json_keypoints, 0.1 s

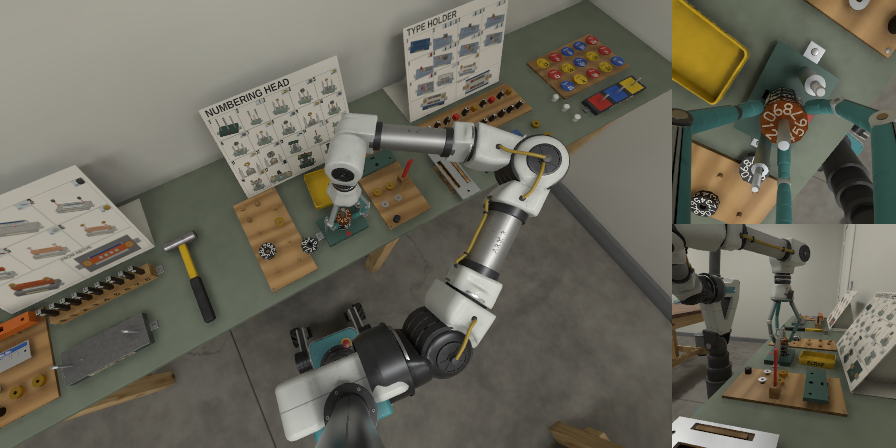R 444 -161 80, 0 0 -100, -99 -14 0, 51, tips 0 -32 200, 27 16 200, -28 16 199. Camera 142 -27 869, 34 -12 -93, -35 -94 0
{"arm": {"points": [443.7, -160.8, 200.2, 478.8, -155.6, 80.2, 408.5, -165.8, 80.2], "thumb": [0.0, -31.6, 199.7], "index": [27.5, 15.6, 199.7], "middle": [-28.2, 16.3, 199.3]}}

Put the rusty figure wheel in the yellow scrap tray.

{"arm": {"points": [443.7, -160.9, 200.3, 470.1, -156.9, 80.3, 417.3, -164.5, 80.3], "thumb": [0.0, -24.7, 198.8], "index": [22.2, 13.0, 198.8], "middle": [-24.1, 13.7, 198.9]}}
